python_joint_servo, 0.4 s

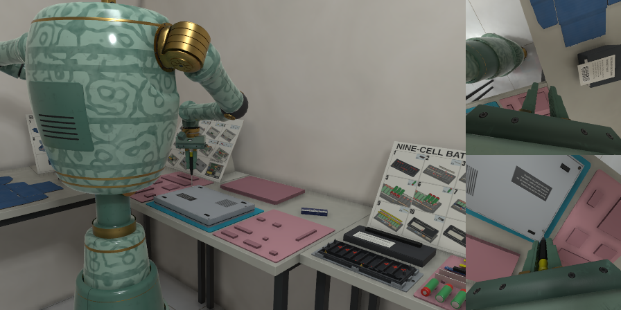R joints 60 7 -84 72 88 -99 75, 439 -2 118, 0 -1 -100, -36 93 -1, 14. L joints 42 90 -71 131 90 -79 18, 264 387 199, 1 0 -100, 76 65 1, 22. Torso joints 467. Base. Camera -842 -786 506, 88 42 -22, 43 -90 1
right.servo_j([1.041, 0.118, -1.460, 1.261, 1.543, -1.730, 1.311])
right.gripper.move(0.014)
left.servo_j([0.732, 1.565, -1.241, 2.282, 1.568, -1.374, 0.319])
left.gripper.move(0.022)
torso.move(0.467)
base.move(0.000, 0.000, 0.000)

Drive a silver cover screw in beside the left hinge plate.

right.servo_j([1.046, 0.116, -1.470, 1.257, 1.546, -1.717, 2.281])
right.gripper.move(0.000)
left.servo_j([0.732, 1.565, -1.240, 2.283, 1.569, -1.375, 0.319])
